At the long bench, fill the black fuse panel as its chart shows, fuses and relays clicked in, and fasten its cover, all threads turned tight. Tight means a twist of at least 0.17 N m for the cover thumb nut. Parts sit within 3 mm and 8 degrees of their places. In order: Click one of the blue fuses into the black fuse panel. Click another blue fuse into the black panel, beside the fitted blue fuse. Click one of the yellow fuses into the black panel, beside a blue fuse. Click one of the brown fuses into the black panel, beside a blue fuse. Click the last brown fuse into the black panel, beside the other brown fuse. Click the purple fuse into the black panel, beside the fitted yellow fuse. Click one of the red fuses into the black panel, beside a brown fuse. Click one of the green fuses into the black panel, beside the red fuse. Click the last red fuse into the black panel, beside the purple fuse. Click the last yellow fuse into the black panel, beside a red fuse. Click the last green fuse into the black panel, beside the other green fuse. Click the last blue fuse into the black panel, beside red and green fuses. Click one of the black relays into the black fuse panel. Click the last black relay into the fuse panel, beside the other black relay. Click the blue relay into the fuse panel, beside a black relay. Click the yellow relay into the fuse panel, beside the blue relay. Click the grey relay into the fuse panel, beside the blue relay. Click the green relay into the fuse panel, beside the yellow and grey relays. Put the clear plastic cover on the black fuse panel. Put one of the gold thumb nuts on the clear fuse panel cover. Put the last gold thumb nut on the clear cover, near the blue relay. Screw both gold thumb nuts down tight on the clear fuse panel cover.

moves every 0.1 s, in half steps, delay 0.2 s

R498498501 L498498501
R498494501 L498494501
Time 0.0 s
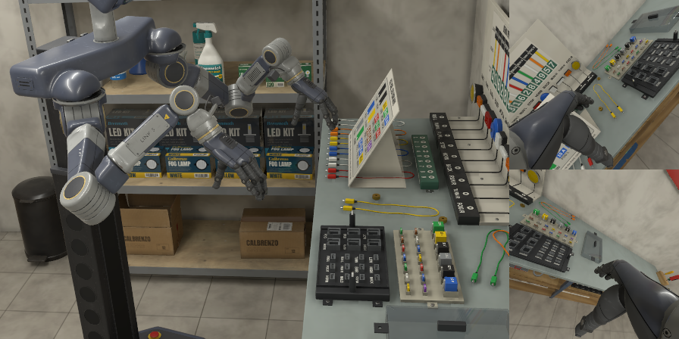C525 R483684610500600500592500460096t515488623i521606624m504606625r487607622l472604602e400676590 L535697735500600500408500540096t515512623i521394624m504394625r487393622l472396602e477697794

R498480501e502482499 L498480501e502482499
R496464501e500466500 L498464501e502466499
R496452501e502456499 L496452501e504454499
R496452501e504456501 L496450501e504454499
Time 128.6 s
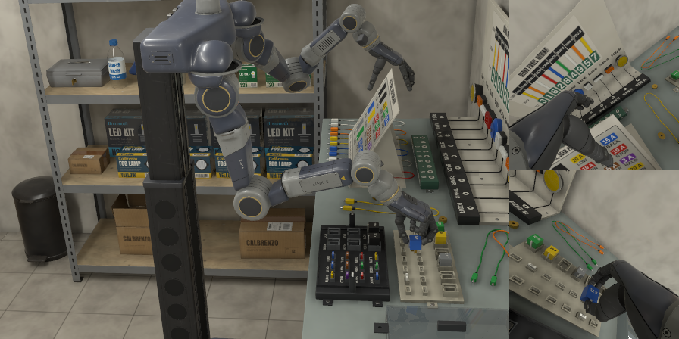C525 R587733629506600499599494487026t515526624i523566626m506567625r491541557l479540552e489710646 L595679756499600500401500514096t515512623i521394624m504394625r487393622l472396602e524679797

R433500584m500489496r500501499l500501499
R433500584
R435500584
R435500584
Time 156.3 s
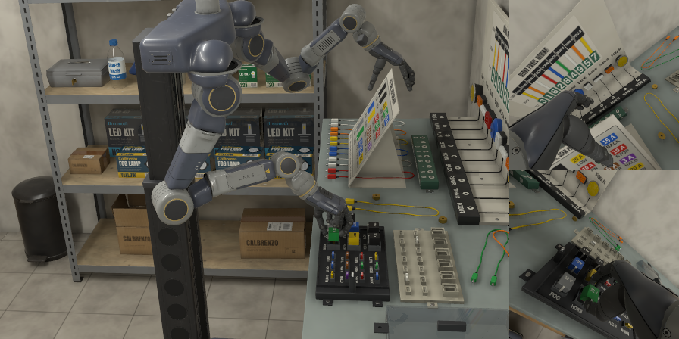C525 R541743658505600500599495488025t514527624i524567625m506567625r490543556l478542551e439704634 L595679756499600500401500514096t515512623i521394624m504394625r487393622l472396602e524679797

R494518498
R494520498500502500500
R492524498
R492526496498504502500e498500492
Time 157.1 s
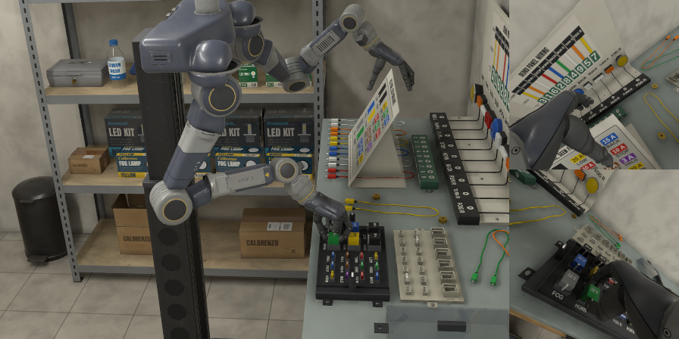C525 R541747658507600499599493485025t514527624i523567625m506567625r490543556l478542551e438704633 L595679757500600500401500514096t515512623i521394624m504394625r487393622l472396602e524679797

R496510496500500502500t502517495i499491497m500492497
R498504498500500500500t500501500i500499500m500499500
R498498498t500499500i500502500m500501500
R498492498t500498500i500503500m500503500
R498484498t500497500i500504500m500504500
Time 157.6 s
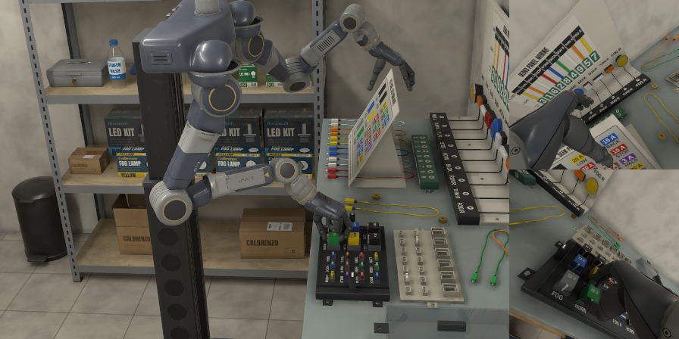C525 R541747658507600499599493485027t514526624i523567625m506568625r490543556l478542551e438704633 L595679756499600500401500514096t515512623i521394624m504394625r487393622l472396602e524679797

R498472498t500493500i500506500m500507500r500499502l500499501
R498456498t501494500i500504500m500505500r500500504l500498505
R502446492t501496500m500502500r500499504l500499504
R517454467t501499500r500498506l501498504
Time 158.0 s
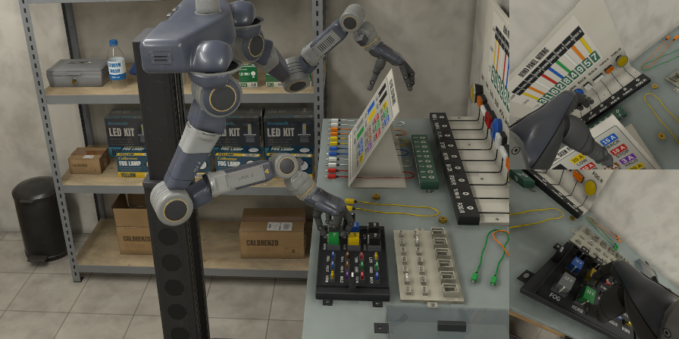C525 R541743657507600499599493485038t514521624i523573625m506574625r490543557l478541551e438704633 L595679756500600500401500514096t515512623i521394624m504394625r487393622l472396602e524679797

R530468441500500502500r500498505l501499504
R539482423t500501500r500500503l501499504
R543494416500498502500r500500502
R543500414r500500502
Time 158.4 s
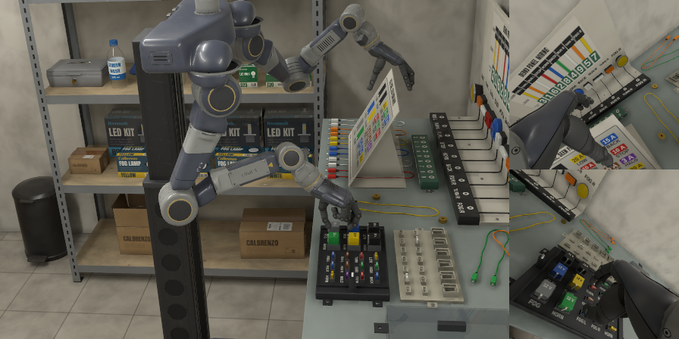C525 R546734649506600499599494485041t515519624i523574625m506574625r490541563l479539557e442706636 L595679756500600500401500514096t515512623i521394624m504394625r487393622l472396602e524679797

R541498417l500500501
R537498423500500502500
R534498433
R526500447
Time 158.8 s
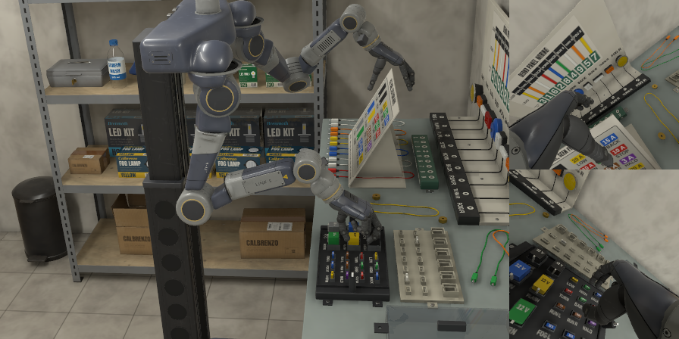C525 R555734633505600499599495486040t515519624i523574625m506574625r490541565l479539559e453710643 L595679756500600500401500514096t515512623i521394624m504394625r487393622l472396602e524679797

R517500461500500500500
R507498478
R502498494500500500500
hold
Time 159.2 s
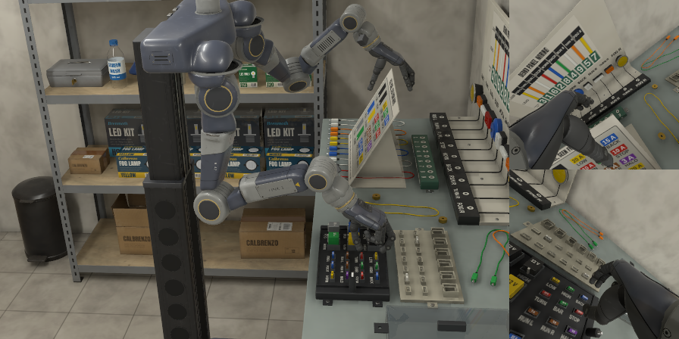C525 R561734621504600500599496486040t515519624i523574625m506574625r490541566l479539559e465712646 L595679756500600500401500514096t515512623i521394624m504394625r487393622l472396602e524679797

hold
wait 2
Rt500499500i500502500
Rt500493502i499510502m500491497
Rt500481501i496521501m499478480
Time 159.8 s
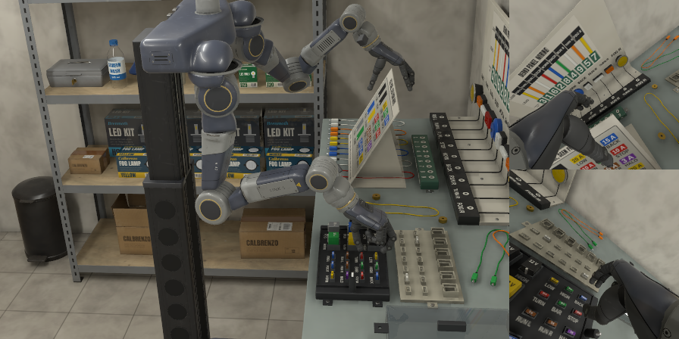C525 R561734620503600500599497486040t515519624i523574625m506574625r490541566l479539559e466712646 L595679756499600500401500514096t515512623i521394624m504394625r487393622l472396602e524679797

Rt500473499i493524499m500471460
Rt500476498i494522497m501479455
Rt500485497i495513497
Rm501498490
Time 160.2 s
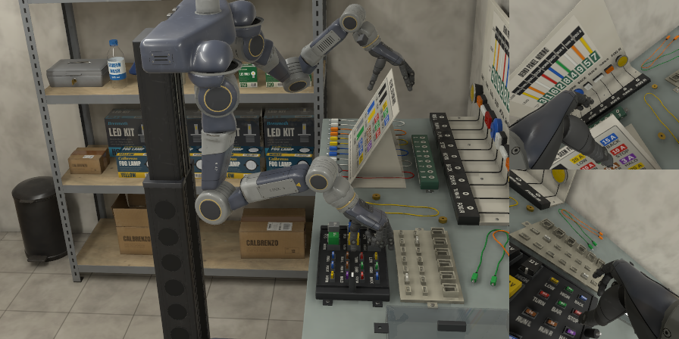C525 R561734620503600500599497486055t515503626i520593627m505552605r490541566l479539559e466712646 L595679756500600500401500514096t515512623i521394624m504394625r487393622l472396602e524679797

Rm500500496
hold
R500500492t500509502i500492502
R507500482t500510502i500488502
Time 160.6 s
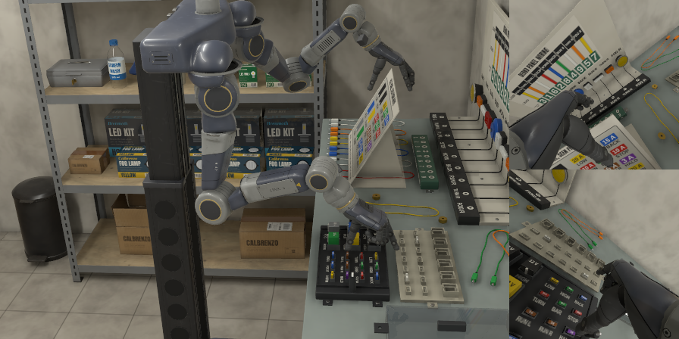C525 R561734620503600500599497486071t515489623i515606623m506543576r490541566l479539559e466712646 L595679756500600500401500514096t515512623i521394624m504394625r487393622l472396602e524679797

R517500465t500510501i500492501
R524498449500500502500i500495500
R532498435500498502500t500504500i500496500
R541498421t500503501i500495501
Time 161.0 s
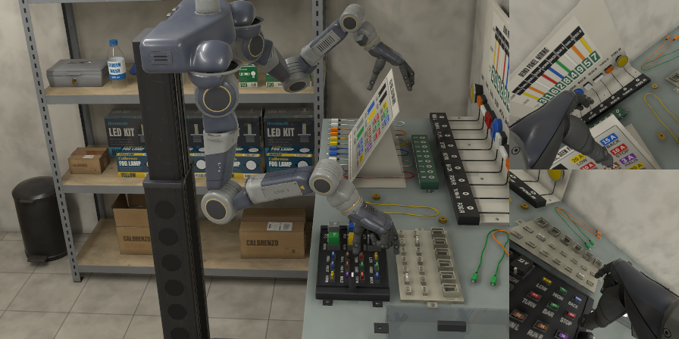C525 R564734615503600500599497486056t515499625i515595625m506544574r490541566l479539559e470712647 L595679756500600500401500514096t515512623i521394624m504394625r487393622l472396602e524679797

R547498410t501515501i501485501m500500498r500500498l500501499
R549498404t500506500i500495500m500500499r500499500l500501500
R549498402500500502500t501516500i501486500m500500498r500500498l500501498
R549498402t500493499i500508499m500500501r500500501l500500501
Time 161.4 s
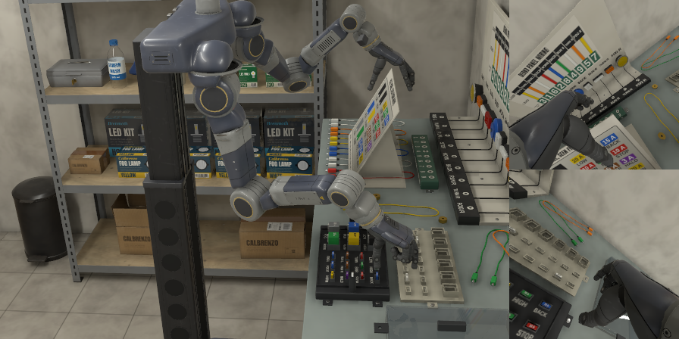C525 R574734597502600500599498487042t515507625i516585626m506544573r490541565l479539559e489710645 L595679756500600500401500514096t515512623i521394624m504394625r487393622l472396602e524679797

R549498404498500500500
R547500404
R547500408498500500500m500500501
R543502414
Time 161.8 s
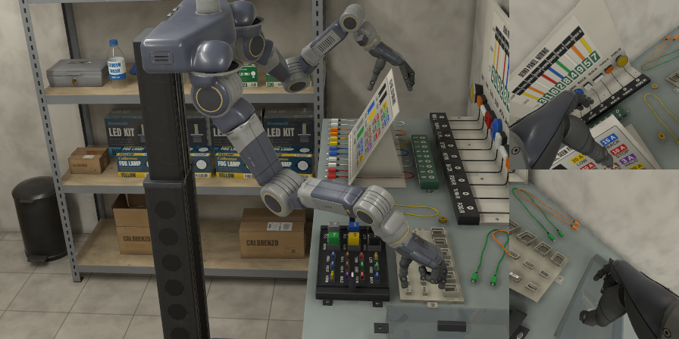C525 R585734576501600501599499487046t515505625i516589626m506544574r490541565l478539559e508701635 L595679756500600500401500514096t515512623i521394624m504394625r487393622l472396602e524679797

R536510431498500500500
R524522451
R513528474498500500500
R502526490
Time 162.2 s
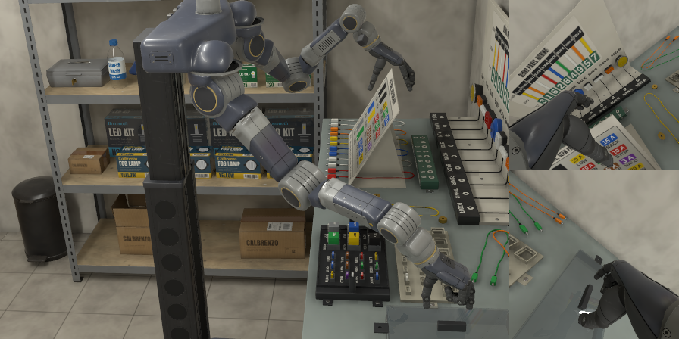C525 R594735559500600501599500488050t515503624i516591625m506544574r490541566l478539560e519689620 L595679756500600500401500514096t515512623i521394624m504394625r487393622l472396602e524679797

R498516500
hold
hold
hold
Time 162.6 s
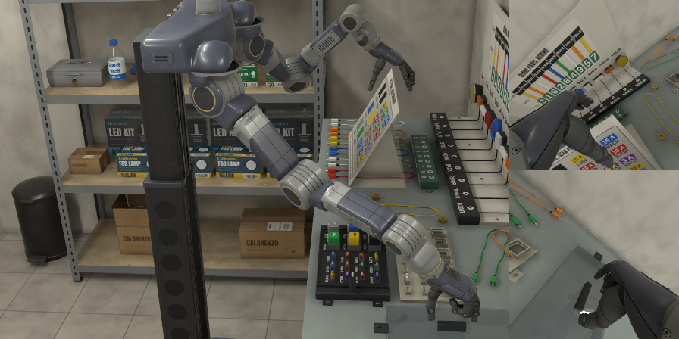C525 R595740557500600500599500488050t515503624i516591625m506544574r490541566l478539560e520686616 L595679756500600500401500514096t515512623i521394624m504394625r487393622l472396602e524679797

hold
hold
R498498502
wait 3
R496506502
R496514504
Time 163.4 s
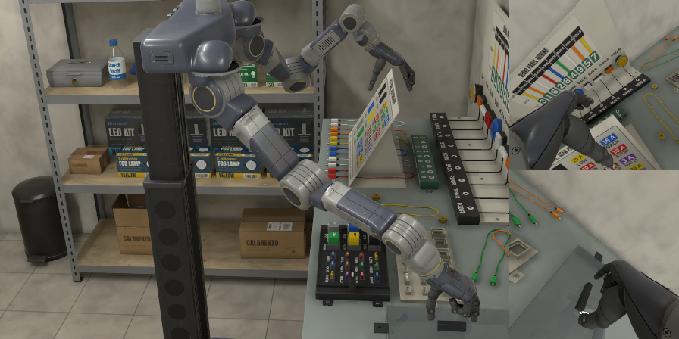C525 R595740557500600500599500488050t515503624i516591625m506544574r490541566l478539560e520687616 L595679756500600500401500514096t515512623i521394624m504394625r487393622l472396602e524679797

R496522504
R498524502
R498518502
R498508502
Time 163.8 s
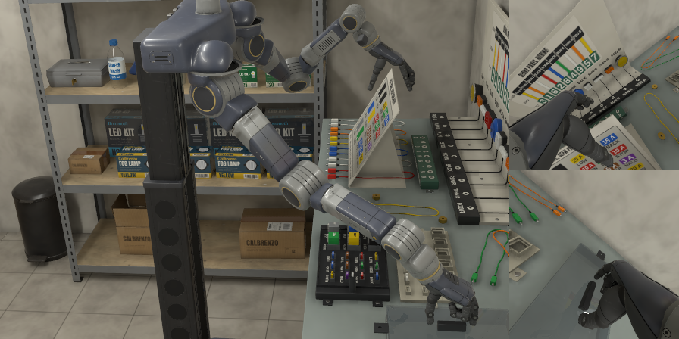C525 R595744558500600500599500488050t515503624i516591625m506544574r490541566l478539560e519687616 L595679756500600500401500514096t515512623i521394624m504394625r487393622l472396602e524679797

hold
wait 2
Rt500506500i500494500
hold
R500498500
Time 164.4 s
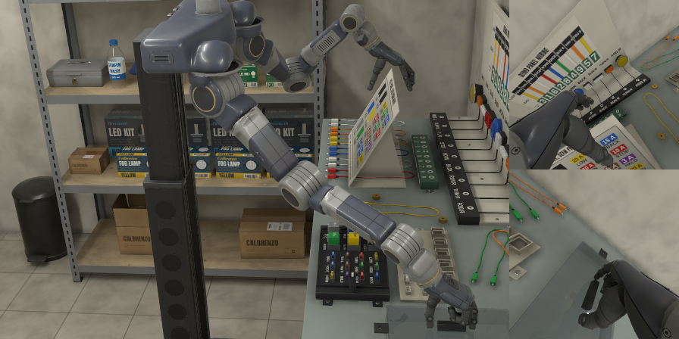C525 R595746558500600500599500488050t515503624i516591625m506544574r490541566l478539560e519687616 L595679756500600500401500514096t515512623i521394624m504394625r487393622l472396602e524679797

Rt500505500i500495500
R498498500t500504500i500495500
Rt500504500i500495500
Rt499500500i500499500
